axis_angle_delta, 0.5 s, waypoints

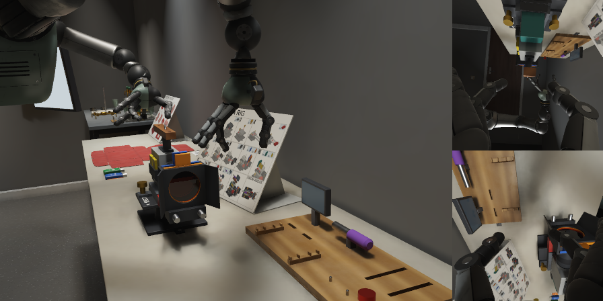R 474 -282 229, -3 2 -100, -99 17 3, 73, tips 0 -48 145, 23 102 129, 0 43 147, -23 103 129. L 414 116 259, -15 -87 -48, 98 -17 0, 66, tips 0 43 145, 23 -103 129, 0 -41 146, -23 -103 129. Base. Camera -4 -1038 406, 48 85 -21, 86 -50 -5

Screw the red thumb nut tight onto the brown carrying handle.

right position: 0.1 -18.9 -7.1; rotation: -0.37 -0.81 -0.45 1.1; gripper: 6.8; thumb: 0.0 0.4 0.0; index: 0.0 0.1 0.0; middle: 0.0 0.0 0.0; ring: 0.0 -0.1 0.1
left position: -0.1 -0.9 -0.4; rotation: -0.92 -0.37 0.15 0.7; gripper: 6.6; thumb: 0.0 0.0 0.0; index: 0.0 -0.1 0.0; middle: 0.0 0.0 0.0; ring: 0.0 0.0 0.0
base: 0.0 0.0 0.0
